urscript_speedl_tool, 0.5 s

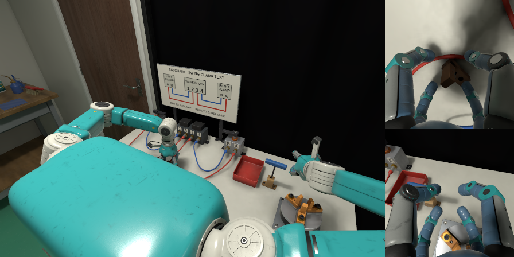R 367 503 512, 23 55 80, 55 60 -58, 37, tips 0 -25 123, 25 0 123, 0 25 123, -25 0 124. L -143 683 717, -8 100 -1, -65 -4 76, 58, tips 0 36 123, 36 0 123, 0 -36 123, -35 0 123. Base. Camera 719, -2 55 83, 100 4 0

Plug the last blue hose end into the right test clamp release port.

speedl(in_tool([0.000, 0.000, 0.000, 0.00, 0.00, 0.00]), a=5) # right
rq_move(180) # right
set_thumb([0.000, 0.000, 0.000]) # right
set_index([0.000, 0.000, 0.000]) # right
set_middle([0.000, 0.000, 0.000]) # right
set_ring([0.000, 0.000, 0.000]) # right
speedl(in_tool([0.000, 0.001, -0.022, 0.00, 0.00, 0.00]), a=5) # left
rq_move(137) # left
set_thumb([0.000, 0.000, 0.000]) # left
set_index([0.000, 0.000, 0.000]) # left
set_middle([0.000, 0.000, 0.000]) # left
set_ring([0.000, 0.000, 0.000]) # left
set_base([0.000, 0.000, 0.000])
